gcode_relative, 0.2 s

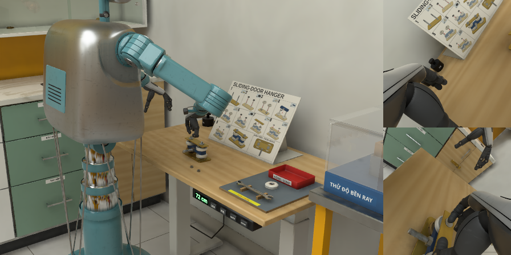R 390 -104 95, -1 -1 -100, 28 96 -1, 19, tips 17 23 106, 17 71 107, 6 44 74. L 418 199 143, 0 0 -100, -93 36 0, 96, tips 15 12 123, 21 -106 124, 4 -106 125. Base. Camera -779 -1623 749, 58 76 -31, 79 -61 0

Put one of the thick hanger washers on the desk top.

T1 G91 G1 X20.9 Y28.7 Z-0.2 A0.1 B0.1 C1.4 S18.9
